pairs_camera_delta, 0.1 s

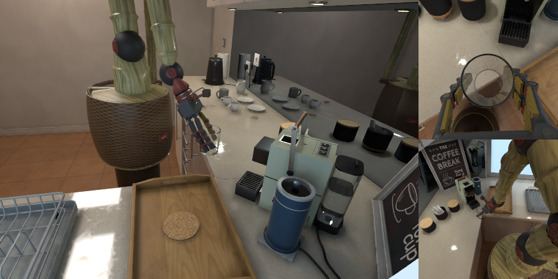R 6 5 859, 49 83 28, -26 45 -86, 75. Camera 520, 5 -88 -47

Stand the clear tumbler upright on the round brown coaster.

position x=-12 y=+23 z=-50 rotation rx=-0.7 ry=+5.5 rz=+3.4 grip=-15
